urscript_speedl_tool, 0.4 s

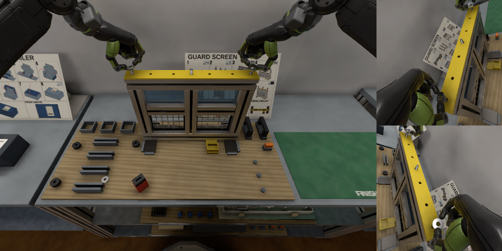R 191 276 468, 0 100 0, -71 0 71, 10, tips 17 29 107, 18 64 108, 6 44 67, -10 41 60, -21 40 55. L -173 277 469, 0 100 0, -71 0 -71, 9, tips 17 -30 107, 18 -64 108, 6 -44 67, -10 -41 60, -21 -40 55. Base. Head 0 49. Camera 626, 0 75 66, 100 0 0

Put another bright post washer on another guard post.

speedl(in_tool([-0.001, 0.000, 0.013, 0.00, 0.00, 0.00]), a=5) # right
rq_move(255) # right
set_thumb([0.000, 0.000, 0.000]) # right
set_index([0.000, 0.000, 0.000]) # right
set_middle([0.000, 0.000, 0.000]) # right
set_ring([0.000, 0.000, 0.000]) # right
set_little([0.000, 0.000, 0.000]) # right
speedl(in_tool([0.000, 0.000, 0.010, 0.00, 0.00, 0.00]), a=5) # left
rq_move(255) # left
set_thumb([0.000, 0.000, 0.000]) # left
set_index([0.000, 0.000, 0.000]) # left
set_middle([0.000, 0.000, 0.000]) # left
set_ring([0.000, 0.000, 0.000]) # left
set_little([0.000, 0.000, 0.000]) # left
set_base([0.000, 0.000, 0.000])
set_head([0.00, 0.00])
